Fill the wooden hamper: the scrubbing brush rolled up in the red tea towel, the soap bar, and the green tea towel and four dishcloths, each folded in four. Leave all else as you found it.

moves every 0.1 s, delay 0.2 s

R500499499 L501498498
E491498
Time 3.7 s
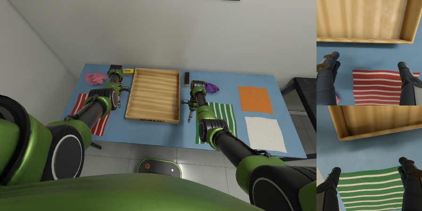C563 R559724353500600500515500599126t500425646i512574647m488574647e559637290 L430719380500600500485500401126t500575645i512426647m488426647e441624320 E509563

L500498498 E470494
R501499498 E439487
E406480
E379474
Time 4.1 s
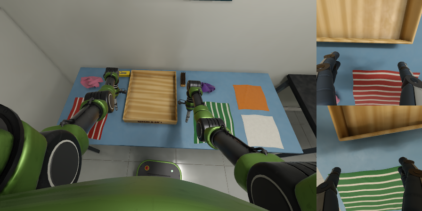C562 R550725357500600500508500600126t500425646i512574647m488574647e555637294 L420719375500600500492500400126t500575645i512426647m488426647e435624316 E505562

E362471
E356470
E363471
E381475
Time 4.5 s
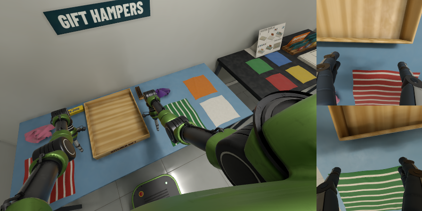C556 R482726363500600500457500590126t500425646i512574647m488574647e518639311 L360721314500600500543500410126t500575645i512426647m488426647e402626270 E475555

E410481
E445488
hold
hold
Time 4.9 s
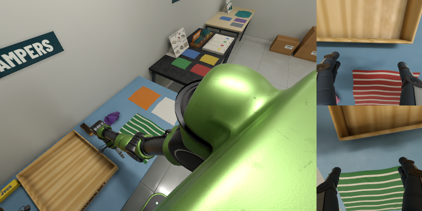C550 R422729337500600500419500559126t500425646i512574647m488574647e478641307 L338723235500600500581500441126t500575645i512426647m488426647e396628217 E446549

hold
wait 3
E501501
E514503
E541508
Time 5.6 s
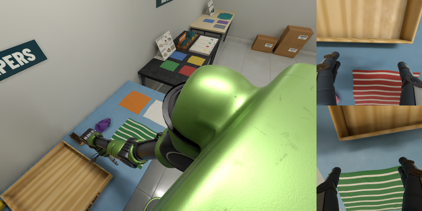C549 R415729332500600500416500554126t500425646i512574647m488574647e473641306 L338724226500600500584500446126t500575645i512426647m488426647e397629211 E443549

E575515
E606521
E627526
E636527
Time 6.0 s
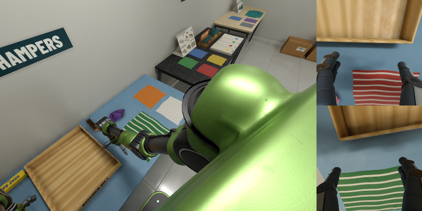C551 R438728348500600500428500570126t500425646i512574647m488574647e489641310 L340723259500600500572500430126t500575645i512426647m488426647e395628232 E454551

E631526
E612523
E582517
E547510
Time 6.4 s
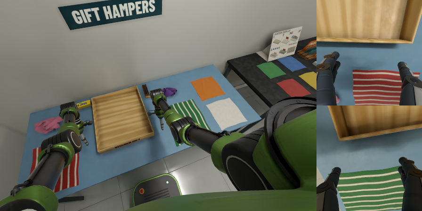C558 R512726365500600500478500597126t500425646i512574647m488574647e534638306 L382721343500600500522500403126t500575645i512426647m488426647e413626291 E487558

hold
hold
hold
hold
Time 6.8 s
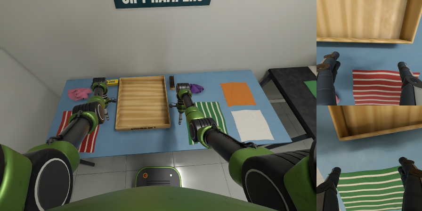C560 R540725360500600500499500600126t500425646i512574647m488574647e549638297 L409720367500600500501500400126t500575645i512426647m488426647e428625309 E500560

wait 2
R502499500502506501500t500501500i500499500m500499500 L502498497502493499500
R504498501504513502500t500507503i500495502m500495502 L502497495504485498500
R506497501506517502500t500504501i500497501m500497501 L503497493505480498500
R506495502506518502500t500513504i500490503m500490503 L503496493505479498500
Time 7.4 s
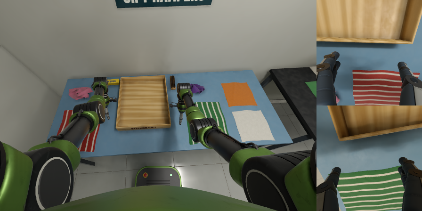C560 R541725360500600500502500600126t500425646i512573647m488573647e550638297 L409720368500600500502500400126t500575645i512426647m488426647e428625309 E500560

R506495502506518503500t500500499i500500499m500500499 L503495493505479497500
R506495503506518503500t500509502i500492502m500492502 L503495493505479497500
R506494504506518503500t500495497i500503498m500503498 L503495494505479497500
R506493504506517503500t500501500i500499500m500499500 L503495493505479497500
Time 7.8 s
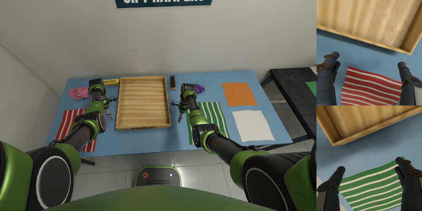C560 R543724361498600508524493597115t500435649i512566649m488566649e553641291 L410719366502600507528506404126t500575645i512426647m488426647e428633301 E500560

R506492504506517503500t500513502i500490502m500490502 L504494493505479497500
R506492503505518502500t500500498i500499498m500499498 L504493492506479497500
R506492504506518502500t500497497i500501498m500501498 L504493492506479498500
R506492504506518502500t500495496i500503497m500503497 L504493492505479498500
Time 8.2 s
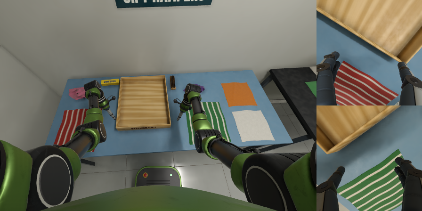C560 R544722363497599515545487589110t500437648i512564649m488564649e555644286 L411717364503599514553510416126t500575645i512426647m488426647e428639292 E500560

R506491504506518503500t500505500i500497500m500497500 L504492492505479497500
R507491505505517503500t500517502i500488502m500488502 L504492492505479497500
R507490505504516503500t500503500i500498500m500498500 L504492492504480496500
R507490506503515504500t500507500i500494500m500494500 L504491492503482496500
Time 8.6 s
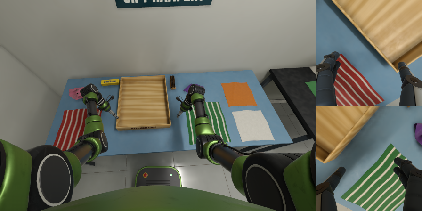C560 R547719366499597523564483575108t500437646i512563647m488563647e557647281 L412714362501598521574513434126t500575645i512426647m488426647e430645282 E500560

R507488506502514504500t500493498i500502498m500502498 L503489492503482495500
R507487507502514504500t500497499i500500499m500500499 L504488491502482495500
R507485506502513504500 L504487490502482494500
R507485506502513504500 L505486490502483494500
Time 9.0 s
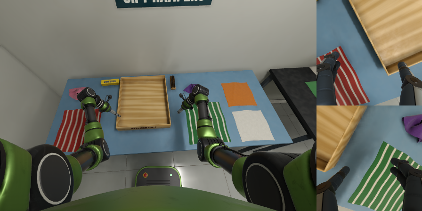C560 R549715368500596526578484560093t500445646i512556647m488556647e558648278 L413711360500597525588512454126t500575645i512426647m488426647e432648274 E500560

R507483507502513505500t500506500i500496500m500496500 L505485489502483494500
R507483507502514505500t500503500i500497500m500497500 L504483489502483495500
R507482508502514505500t500507501i500494501m500494501 L504482489502482495500
R508481508501514504500t500517500i500487501m500487501 L505481488502482494500
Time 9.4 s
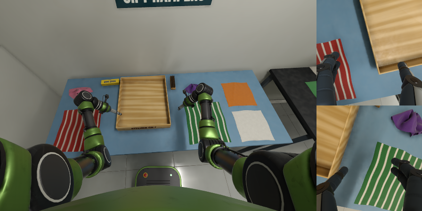C560 R551710371499596529588487545096t500443646i512556647m488556647e559648277 L415706356501596527597506475126t500575645i512426647m488426647e434651267 E500560

R508479508501513504500t500503500i500498500m500498500 L505480488502482494500
R508478508502513504500t500510499i500492499m500492499 L505479487502483494500
R508478508502513504500t500494499i500502499m500502499 L505479487502483495500
R508477508502514504500t500497499i500500499m500500499 L506478487502482495500
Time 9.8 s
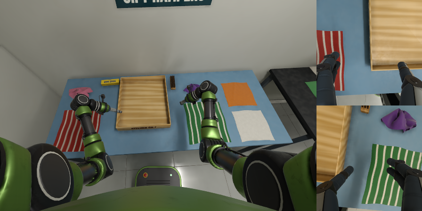C560 R554703374499595530595492529074t500456646i512547648m488547648e560648277 L416700353501595530600499498126t500575645i512426647m488426647e437653259 E500560

R508476509502514504500t500495500i500502500m500502500 L506477486502482495500
R508475510502514505500t500501500i500499500m500499500 L506476486502482494500
R508474510502513505500t500501500i500498500 L505475486502483494500
R508476509501513504500m500498500 L505476487501484495500
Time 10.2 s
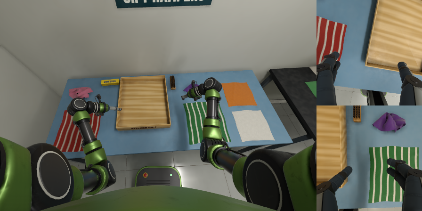C560 R557695378500595532599496512078t500452645i512547647m488547647e561648277 L418692348501595532598493520126t500575645i512426647m488426647e441654251 E500560

R505483506501509502500 L504484490501489497500
L502492495
hold
hold
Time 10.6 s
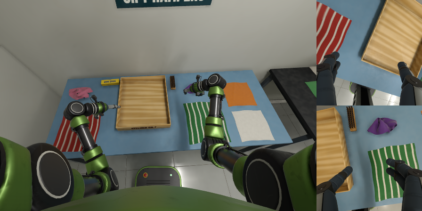C560 R559687382500594534600501496076t500453645i512546647m488546647e562648278 L420684344500594534591486539126t500575645i512426647m488426647e445654245 E500560

R500499499
hold
hold
R501499498 L500499498
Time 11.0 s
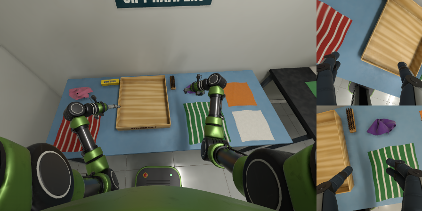C560 R559686382500594534600501495075t500453645i512546647m488546647e562648278 L420683344500594534591486540126t500575645i512426647m488426647e445654244 E500560

hold
R500499498
R500499498 L500500498
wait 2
R500499499 L500499499
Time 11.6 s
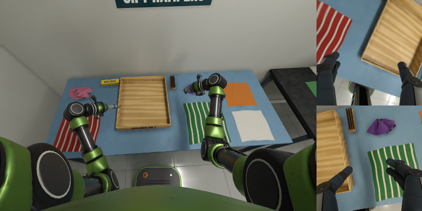C560 R560686382500594534600501496075t500453645i512546647m488546647e562648278 L420683343500594534591486540126t500575645i512426647m488426647e445654244 E500560

B502501500
B509502501
B520504502
B530507504
B538509505
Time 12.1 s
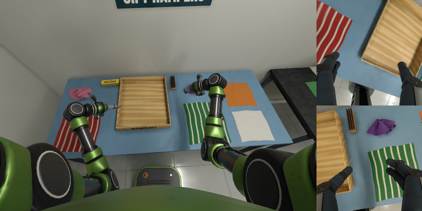C560 R559686382500594534600501496075t500453645i512546647m488546647e561648279 L420683344500594534591486540126t500575645i512426647m488426647e445654246 E500560

B544511505
B549512505
B551512506
B551512506
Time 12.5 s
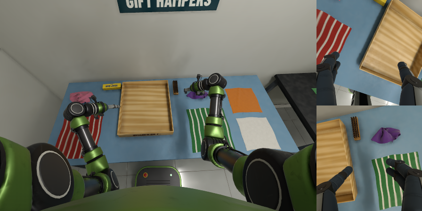C560 R559686382500594534600501496075t500453645i512546647m488546647e561648279 L420683344500594534591486540126t500575645i512426647m488426647e445654245 E500560

B549512506
B545511505
B539509504
B531507504
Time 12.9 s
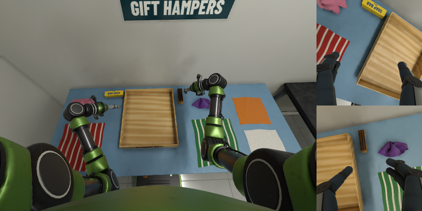C560 R560686381500594534600501496075t500453645i512546647m488546647e562648277 L420683343500594534591486540126t500575645i512426647m488426647e445654244 E500560

B522505503
B513503501
hold
hold
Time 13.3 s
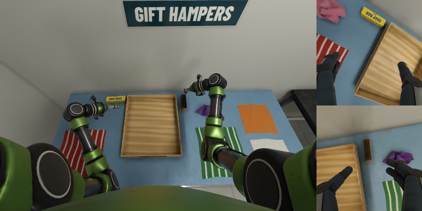C561 R560686380501594534600501496075t500453645i512546647m488546647e562648275 L420683342500594534591486540126t500575645i512426647m488426647e446654242 E500560

hold
hold
hold
hold
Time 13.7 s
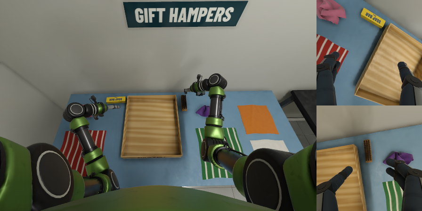C560 R560685381500594534600501495075t500453645i512546647m488546647e561648278 L420683343500594534591486540126t500575645i512426647m488426647e445654244 E500560

hold
hold
hold
hold
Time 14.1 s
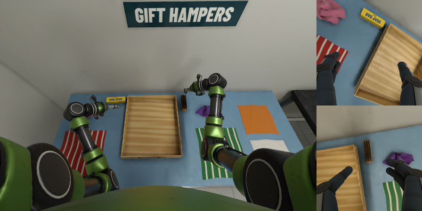C560 R560686382500594534600501496075t500453645i512546647m488546647e562648277 L420683343500594534591486540126t500575645i512426647m488426647e445654244 E500560

hold
hold
R500501500 L500501500
R500506499e500506501 L500506499e500506501
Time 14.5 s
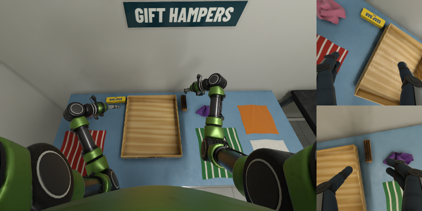C560 R560686382500594534600501496075t500453645i512546647m488546647e562648278 L420683344500594534591486540126t500575645i512426647m488426647e445654244 E500560

R500513499e500514501 L500513498e500514501
R500521498e500521501 L500521498e500522500
R500527499e500524500 L500527499e500524500
R500528499e500524500 L500529499e500525500
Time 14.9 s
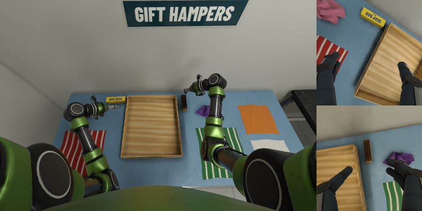C560 R560686382500594534600501496075t500453645i512546647m488546647e562648278 L420684343500594534591486540126t500575645i512426647m488426647e445654244 E500560

R500526499e500524500 L500527499e500525500
R500525499e500524501 L500525499e500525501
R500524499e500524501 L500523499e499525501
R500524499e500524501 L500523499e499525501
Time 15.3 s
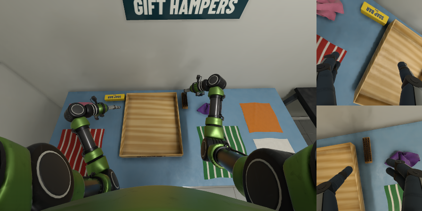C560 R560687382500594534600501495075t500453645i512546647m488546647e562648278 L420685343500594534591486540126t500575645i512426647m488426647e445654244 E500560

R500523499e500524501 L500523499e499525501
R500523499e500524501 L500524499e499525501
R500522499e500524501 L500523499e499525501
R500518499e500524502 L500518499e499525502
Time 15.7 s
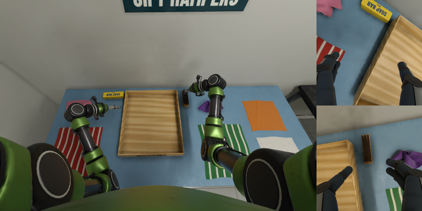C560 R560688382500594534600501496075t500453645i512546647m488546647e562648278 L420685343500594534591486540126t500575645i512426647m488426647e445654244 E500560

R500510499e500517502 L500510499e499517502
hold
hold
hold
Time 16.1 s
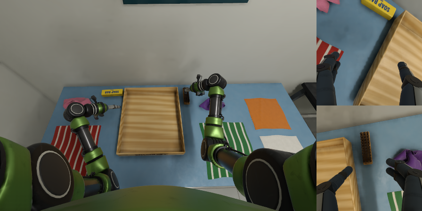C560 R560686382500594534600501496075t500453645i512546647m488546647e562648278 L420683343500594534591486540126t500575645i512426647m488426647e445654244 E500560

hold
hold
R498507505t500502500i500499500m500499500
R497515510499499500500t500506500i500495500m500496500
R496519514t500504500i500497500m500497500
